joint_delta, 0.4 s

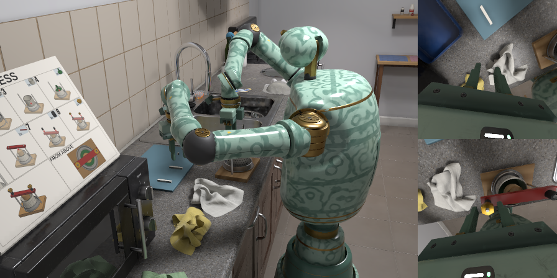R joints 138 7 -110 113 147 -75 116, 332 21 165, -1 2 -100, -7 -100 -2, 42. L joints 102 40 -80 103 140 -126 56, 476 176 160, 1 0 -100, -80 -60 -1, 30. Torso joints 318. Base. Camera 59 1314 726, 24 -89 -39, -97 -25 -4

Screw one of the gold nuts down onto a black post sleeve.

R372528615495455339076500 B500500500
